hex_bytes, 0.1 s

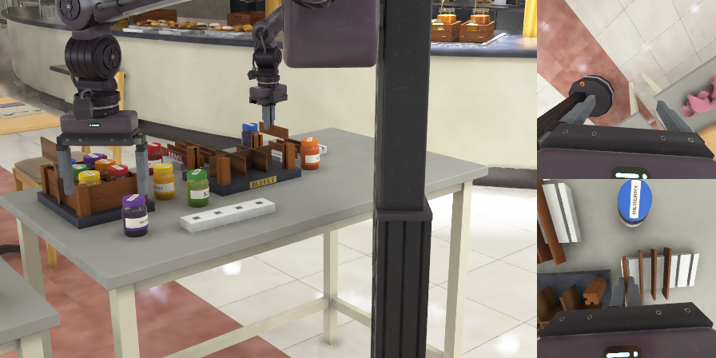R -9 479 2117, -1 100 0, 78 1 63, 5. L -268 341 1089, 0 100 0, -99 0 10, 110. Base. Camera 586, -1 29 96, 100 2 0

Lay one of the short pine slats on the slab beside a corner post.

7C872C781800800800FFF800800800800800800000800800800
